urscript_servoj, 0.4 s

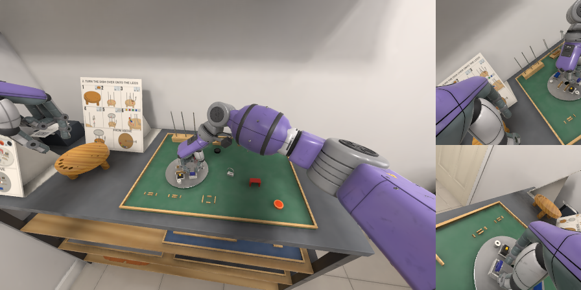R joints 104 13 -75 72 98 -68 -46, 526 89 40, -1 1 -100, -14 99 1, 7, tips 15 32 124, 15 62 125, 6 45 63, -10 43 55. L joints 130 89 -69 124 91 -83 28, 421 332 250, 1 0 -100, -99 15 -1, 16, tips 15 -25 124, 15 -69 126, 7 -44 74, -10 -40 66. Torso joints 386. Base. Head 0 39. Camera 186 0 426, 78 0 -63, 0 -100 0
servoj([1.8066, 0.2332, -1.3170, 1.2622, 1.7106, -1.1816, -0.7981]) # right
rq_move(237) # right
set_thumb([0.015, 0.032, 0.124]) # right
set_index([0.015, 0.062, 0.125]) # right
set_middle([0.006, 0.045, 0.063]) # right
set_ring([-0.010, 0.043, 0.055]) # right
servoj([2.2648, 1.5554, -1.2021, 2.1703, 1.5801, -1.4405, 0.4874]) # left
rq_move(211) # left
set_thumb([0.015, -0.025, 0.124]) # left
set_index([0.015, -0.069, 0.126]) # left
set_middle([0.007, -0.044, 0.074]) # left
set_ring([-0.010, -0.040, 0.066]) # left
set_torso([0.386])
set_base([0.000, 0.000, 0.0000])
set_head([-0.0008, 0.6811])

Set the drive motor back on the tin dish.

rq_move(223) # right
set_thumb([0.015, 0.028, 0.124]) # right
set_index([0.015, 0.067, 0.125]) # right
set_ring([-0.010, 0.043, 0.056]) # right
set_thumb([0.015, -0.025, 0.125]) # left
set_index([0.015, -0.068, 0.126]) # left
set_middle([0.007, -0.044, 0.073]) # left
set_base([0.000, 0.000, 0.0001])
set_head([0.0008, 0.6809])
